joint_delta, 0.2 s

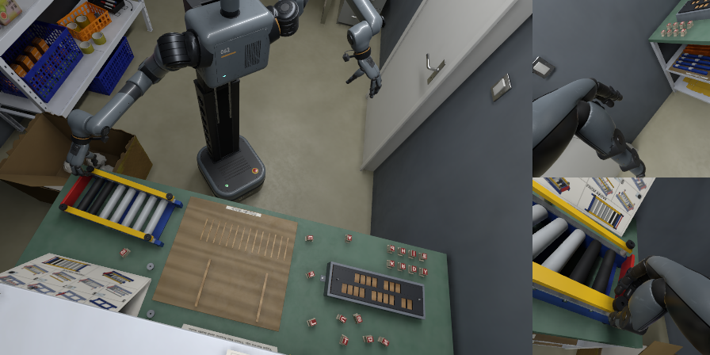R joints -43 12 55 111 38 -58 9, 73 -693 105, 1 0 -100, 48 -88 0, 30, tips 16 23 123, 25 67 124, 6 72 125, -13 42 58. L joints 85 138 -95 128 -100 49 -139, 398 442 323, 0 0 -100, -90 -43 0, 96, tips 17 13 122, 29 -106 123, 6 -107 125, -18 -107 121. Torso joints 800. Base. Camera 855 -434 1178, -32 30 -90, 54 84 9

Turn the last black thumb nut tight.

R500500500500500500500508t501495500i501506500m500501500r500498507 B500500500
